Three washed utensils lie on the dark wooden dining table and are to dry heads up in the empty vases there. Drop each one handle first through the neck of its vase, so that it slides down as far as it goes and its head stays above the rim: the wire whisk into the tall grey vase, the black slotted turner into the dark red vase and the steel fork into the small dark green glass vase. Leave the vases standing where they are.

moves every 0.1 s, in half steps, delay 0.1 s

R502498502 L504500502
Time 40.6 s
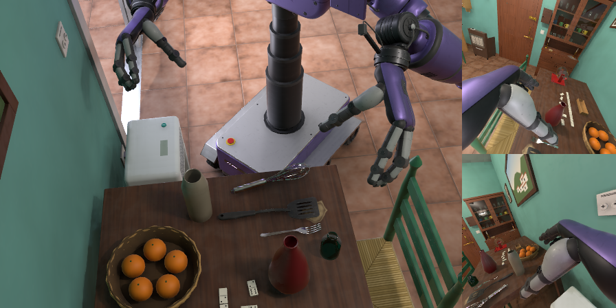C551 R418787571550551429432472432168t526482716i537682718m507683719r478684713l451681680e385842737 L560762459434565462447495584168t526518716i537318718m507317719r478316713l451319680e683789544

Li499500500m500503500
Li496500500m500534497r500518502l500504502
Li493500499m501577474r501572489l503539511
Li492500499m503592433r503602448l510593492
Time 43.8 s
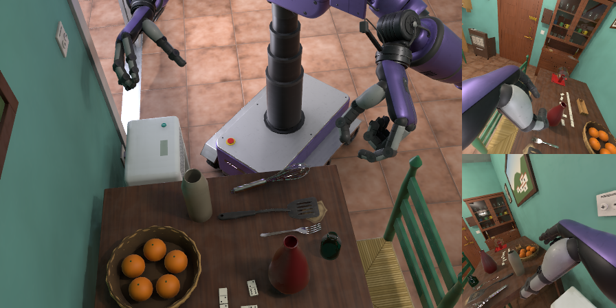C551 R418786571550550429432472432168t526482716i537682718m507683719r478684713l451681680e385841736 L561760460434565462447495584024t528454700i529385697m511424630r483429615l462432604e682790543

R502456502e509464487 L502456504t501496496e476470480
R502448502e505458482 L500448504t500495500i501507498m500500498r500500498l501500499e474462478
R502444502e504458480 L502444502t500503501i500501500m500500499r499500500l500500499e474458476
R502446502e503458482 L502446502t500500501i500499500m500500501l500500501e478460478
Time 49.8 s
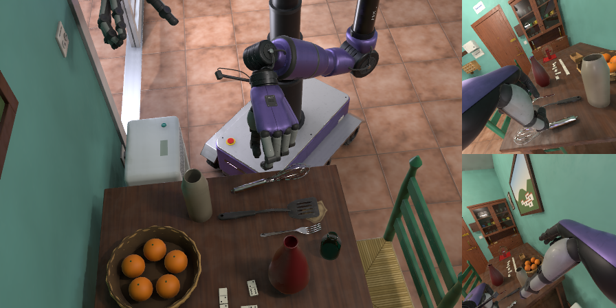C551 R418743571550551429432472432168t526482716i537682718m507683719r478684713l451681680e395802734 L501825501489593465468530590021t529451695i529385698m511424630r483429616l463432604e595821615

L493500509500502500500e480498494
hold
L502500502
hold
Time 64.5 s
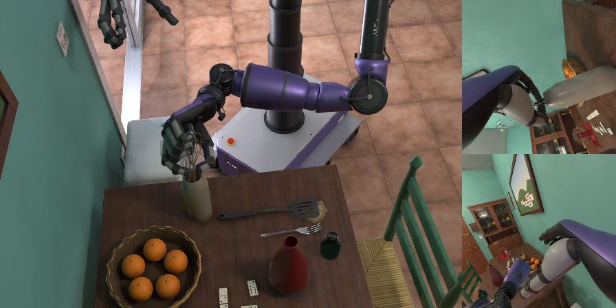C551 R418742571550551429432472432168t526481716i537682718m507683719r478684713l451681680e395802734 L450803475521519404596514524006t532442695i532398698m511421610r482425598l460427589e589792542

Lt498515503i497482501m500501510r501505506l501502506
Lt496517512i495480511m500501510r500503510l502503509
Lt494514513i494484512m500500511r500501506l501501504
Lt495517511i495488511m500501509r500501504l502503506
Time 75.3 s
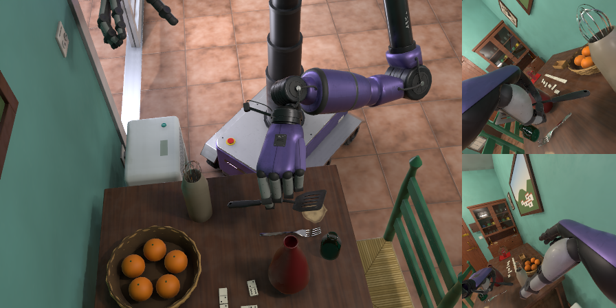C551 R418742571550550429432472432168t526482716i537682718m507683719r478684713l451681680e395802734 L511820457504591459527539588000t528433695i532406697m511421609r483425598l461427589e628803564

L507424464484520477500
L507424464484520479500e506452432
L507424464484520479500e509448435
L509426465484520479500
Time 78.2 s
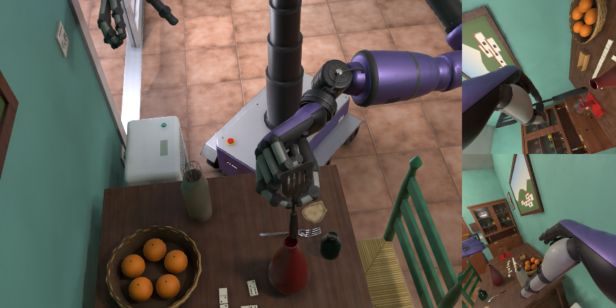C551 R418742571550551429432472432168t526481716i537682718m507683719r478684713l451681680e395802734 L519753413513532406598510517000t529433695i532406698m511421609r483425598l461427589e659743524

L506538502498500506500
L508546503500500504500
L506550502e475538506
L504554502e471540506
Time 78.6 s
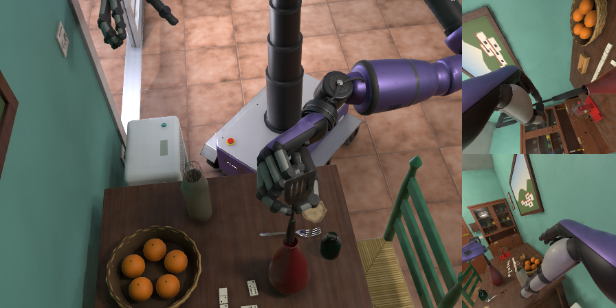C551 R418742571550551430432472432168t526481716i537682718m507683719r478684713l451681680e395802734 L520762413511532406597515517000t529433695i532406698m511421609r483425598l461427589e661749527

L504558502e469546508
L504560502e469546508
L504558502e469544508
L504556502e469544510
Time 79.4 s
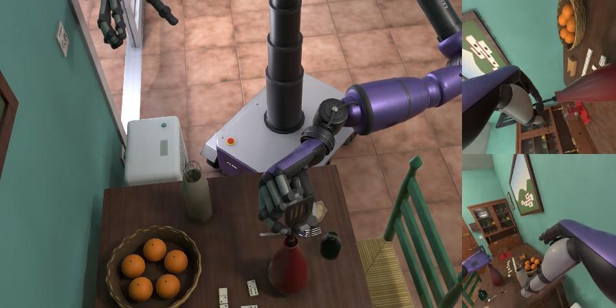C551 R418742571550551429432472432168t526481716i537682718m507683719r478684713l451681680e395802734 L520786413511532406597515517000t529433695i532406698m511421609r483425598l461427589e659761534

L504530502e470528502
L504522502e472524500
L504516504e474518496
L502506504e474514494
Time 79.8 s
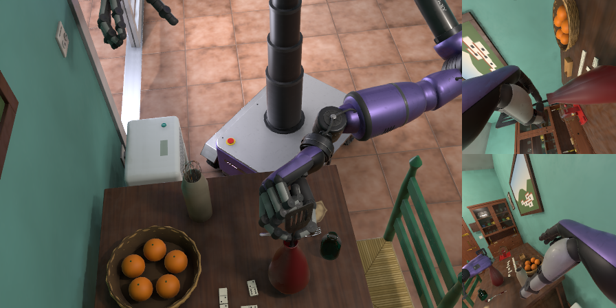C551 R418742571550551430432472432168t526481716i537682718m507683719r478684713l451681680e395802734 L520793413512532406597515517000t529433695i532406698m511421609r483425598l461427589e658765536

Le475510492
hold
hold
hold
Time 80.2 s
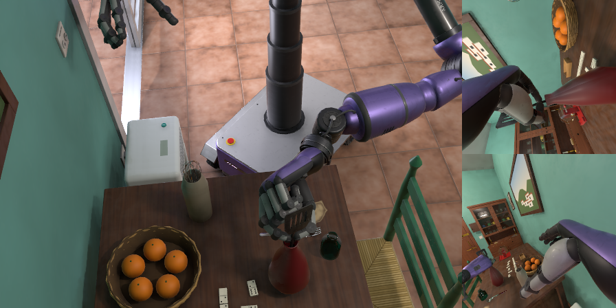C551 R418742571550551429432472432168t526481716i537682718m507683719r478684713l451681680e395802734 L520794413511532406597515517000t529433695i532406698m511421609r483425598l461427589e658766537

hold
L506496502
hold
hold
hold
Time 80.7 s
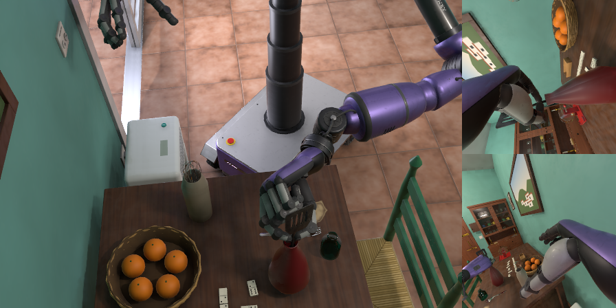C551 R418742571550551429432472432168t526481716i537682718m507683719r478684713l451681680e395802734 L520794413511532406597515517000t529433695i532406698m511421609r483425598l461427589e658765537

Lt504484493i503516491
Lt501494498i501506497
Lt500501500i500499500
Lt500502500i500498500
Lt501503500i500497500
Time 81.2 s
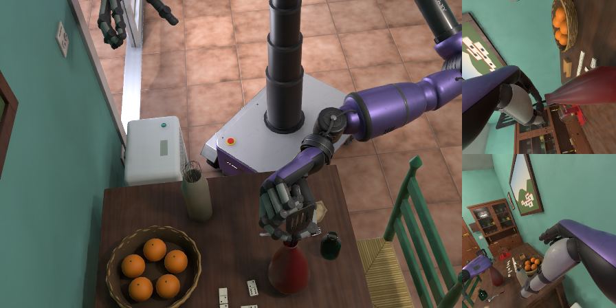C551 R418742571550551429432472432168t526481716i537682718m507683719r478684713l451681680e395802734 L520794413511532406597515517000t528435695i532405698m511421609r483425598l461427589e658765537

Lt500504500i499497500
Lt500510500i498489500m500502508r500500505l501503506
Lt500507501m500504513r500502506l501502505
Li499493500m500501508r500504512l501503510
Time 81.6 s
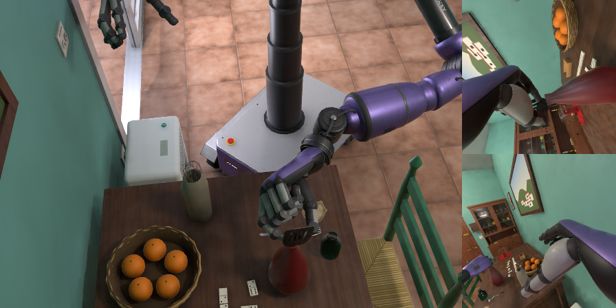C551 R418742571550551429432472432168t526481716i537682718m507683719r478684713l451681680e395802734 L520794413511532406597515517004t529440695i531399698m511422611r483426599l461428591e658765537

Li500497500m500500504r499501507l501501506
Li500499500m500500504r499500506l500500505
Lm500500504r500500504l501500503
Lm500500504r500502505l501500503
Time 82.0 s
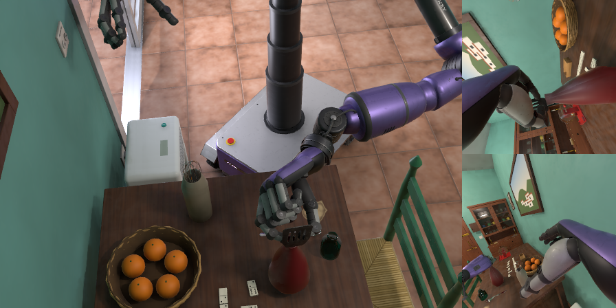C551 R418742571550551429432472432168t526481716i537682718m507683719r478684713l451681680e395802734 L520794413512532406597515517011t529445696i530391698m511424622r482428610l462431600e658765537

Lm499500504r500501503
Lm499500504r500501502l501501502
Lm500500504r500500501
Lm500499503
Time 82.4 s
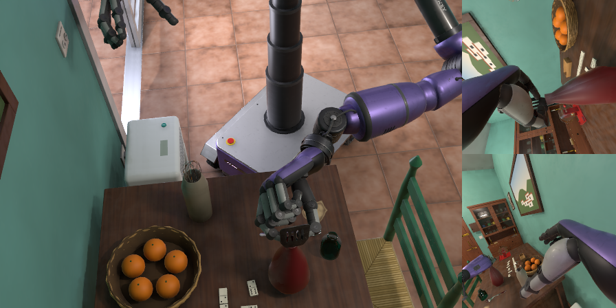C551 R418742571550551429432472432168t526481716i537682718m507683719r478684713l451681680e395802734 L520794413511532406597515517011t529445696i530391698m511424627r482430615l463431603e658765537

hold
hold
Lm500500501
L501496508500498502500
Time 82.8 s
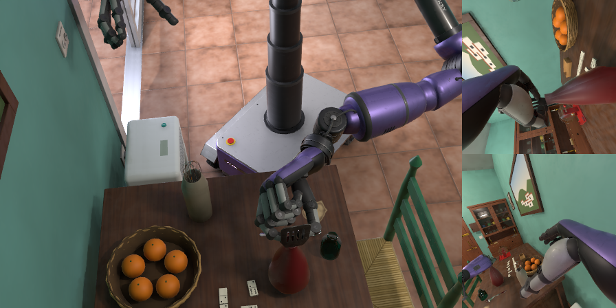C551 R418742571550551429432472432168t526481716i537682718m507683719r478684713l451681680e395802734 L520794413511532406597515517011t529444696i530391698m511424629r483430615l463432604e658765537

L500490524503496506500
L496482544505492508500
L495474560507490511500
L492470574511488513500e468530503
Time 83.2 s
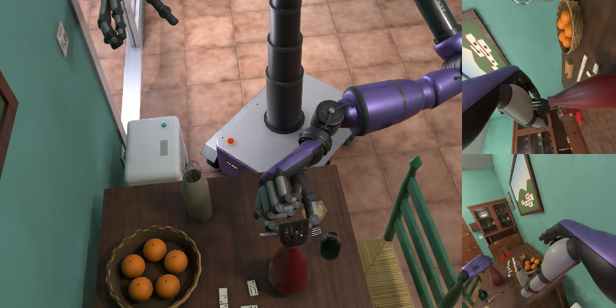C551 R418742571550551430432472432168t526481716i537682718m507683719r478684713l451681680e395802734 L520792419513536408596520521011t529445696i530391698m511424630r483430615l463432604e658767538

L491470584515484517500e459540507
L493480580516480519500e447554512
L497500562518478522500e440564519
L503518540518476522500e436566523
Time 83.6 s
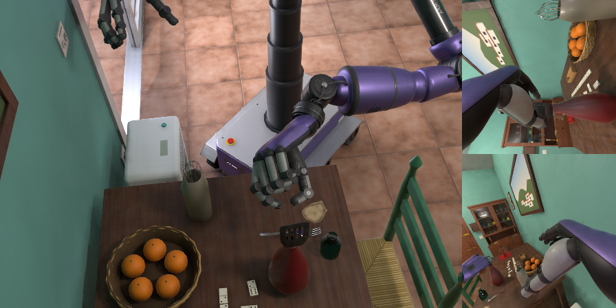C551 R418742571550551430432472432168t526481716i537682718m507683719r478684713l451681680e395802734 L518788437515549414589531533011t529445696i530391698m511424630r482430615l463432604e657772542

L508532523518476522500e438562525
L509538515518478522500e442558525
L509542513518478524500e446554526
L511542513518478524500e448552528
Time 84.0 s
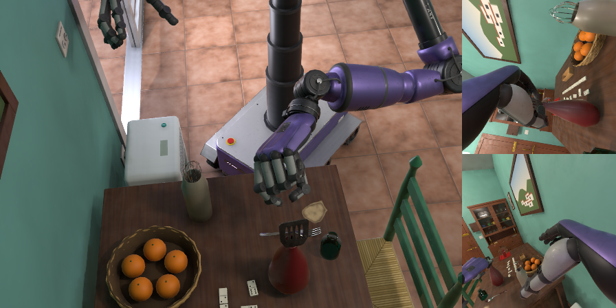C551 R418742571550551430432472432168t526482716i537682718m507683719r478684713l451681680e395802734 L519797442517564425576539552011t529445696i530391698m511424630r482430615l463432604e650783549

L511540513516480521500
L513540513516480521500
L513542513518478524500
L511542511518478524500
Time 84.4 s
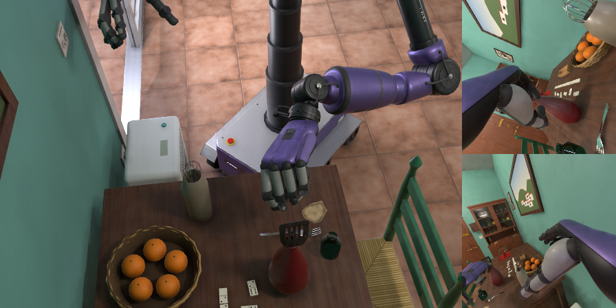C551 R418742571550551429432472432168t526482716i537682718m507683719r478684713l451681680e395802734 L521807446514577438559544568011t529445696i530391698m511424630r482430615l463432604e645792557

L511542511518480522500
L513542511516480521500
L513542513516480521500e460530525
L513542513518480522500
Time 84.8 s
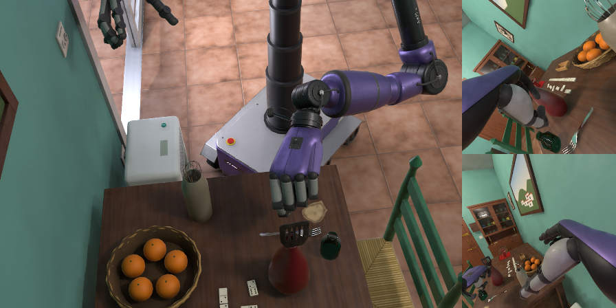C551 R418742571550551430432472432168t526481716i537682718m507683719r478684713l451681680e395802734 L523817449506588452540542582011t529445696i530391698m511424630r482430615l463432604e639800566

L513542511518480524500
L513542513518480524500
L515542513516480521500
L515544513516480521500
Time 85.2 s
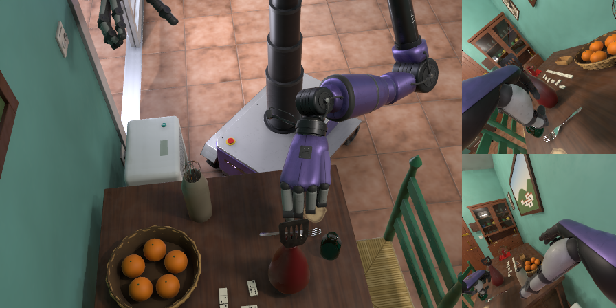C551 R418742571550551430432472432168t526481716i537682718m507683719r478684713l451681680e395802734 L524827452495594466520534592011t529445696i530391698m511424630r482430615l463432604e635806574

L515544511518480522500
L513546511518480522500e464518521
L513548513516480521500
L509552511514482519500
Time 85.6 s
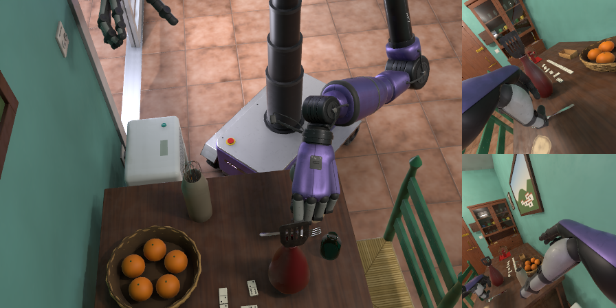C551 R418742571550551429432472432168t526481716i537682718m507683719r478684713l451681680e395802734 L526838455482596478501522598011t529445696i530391698m511424630r482430615l463432604e631810583

L500556504513486517500
L494556498509490511500
L494544496504492504500
L496526498500494502500
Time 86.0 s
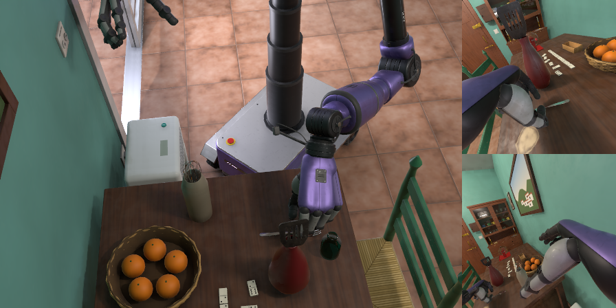C551 R418742571550551429432472432168t526482716i537682718m507683719r478684713l451681680e395802734 L525850456472595486490512599011t529445696i530391698m511424630r482430615l463432604e627813589

L498508502
hold
hold
hold
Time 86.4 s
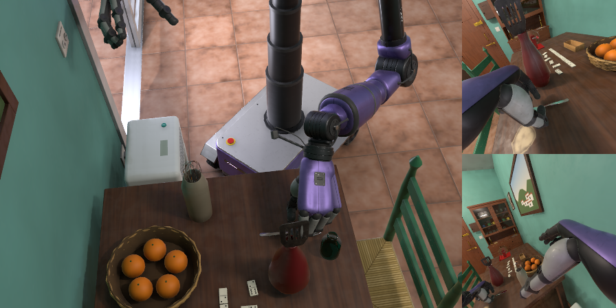C551 R418742571550551429432472432168t526481716i537682718m507683719r478684713l451681680e395802734 L525852455471595485488512599011t529445696i530391698m511424630r482430615l463432604e625814591

hold
hold
L500498500
hold
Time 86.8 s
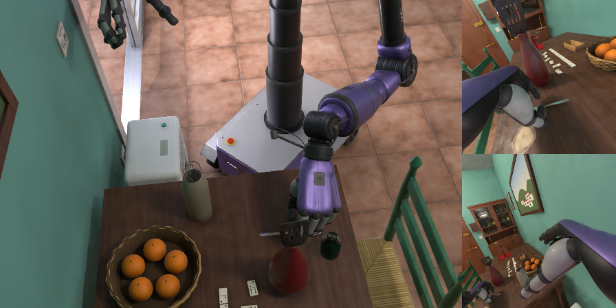C551 R418742571550551429432472432168t526481716i537682718m507683719r478684713l451681680e395802734 L525852455472595485488512599011t529445696i530391698m511424630r482430615l463432604e625814591

hold
hold
L502500502500502500500
L502504500500506500500
L502508496500508500500
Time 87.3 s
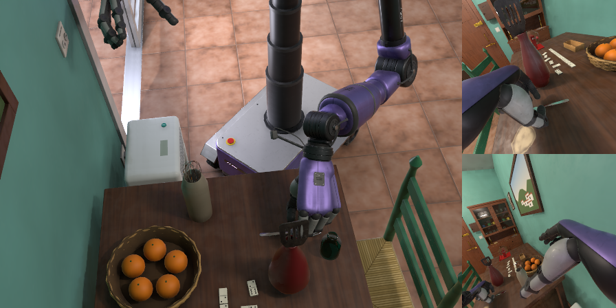C551 R418742571550551429432472432168t526481716i537682718m507683719r478684713l451681680e395802734 L524853455472595485489512599011t529445696i530391698m511424630r482430615l463432604e625814590

L502510496500508500500
L502508496500508500500
L502506498500508502500
L504508498
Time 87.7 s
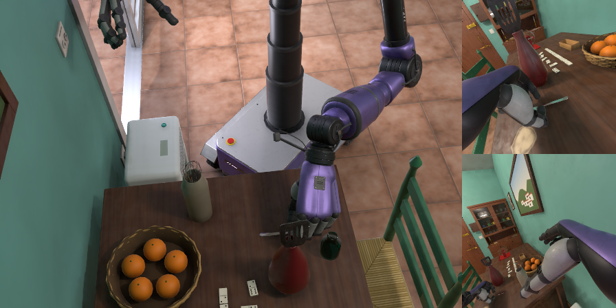C551 R418742571550551429432472432168t526481716i537682718m507683719r478684713l451681680e395802734 L524855454471595487495512599011t529445696i530391698m511424630r482430615l463432604e628813588

L504510500e489498483
L502510502
L502510504
L502510504
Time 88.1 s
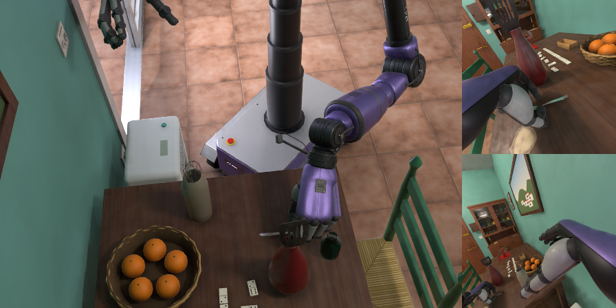C551 R418742571550551429432472432168t526481716i537682718m507683719r478684713l451681680e395802734 L524857454471595488497512599011t529445696i530391698m511424630r482430615l463432604e630812587

L502508502
L500508500
L500510500
L502510502
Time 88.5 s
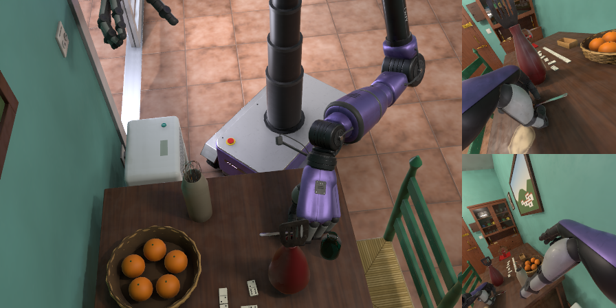C551 R418742571550551429432472432168t526481716i537682718m507683719r478684713l451681680e395802734 L524860454470595488497512599011t529445696i530391698m511424630r482430615l463432604e630812588

L502510502
L502514502
L502498502
Lt500501501
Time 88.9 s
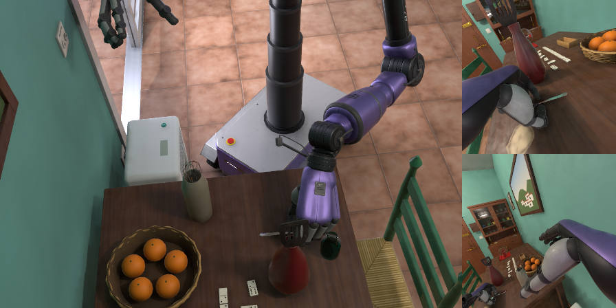C551 R418742571550551429432472432168t526481716i537682718m507683719r478684713l451681680e395802734 L524861454470595488497512599010t529444695i530391698m511424630r482430615l463432604e629812588

L502498500
hold
Lt500501500
hold
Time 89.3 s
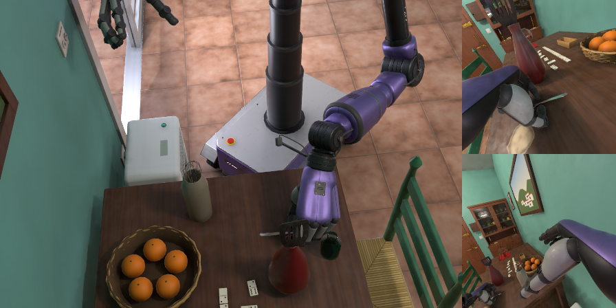C551 R418742571550551429432472432168t526481716i537682718m507683719r478684713l451681680e395802734 L524860454470595488497512599011t529444696i530391698m511424630r482430615l463432604e629812589

R502498502 Lt500495500i500505500
hold
Li501505500
Lt500498500i501506500
hold
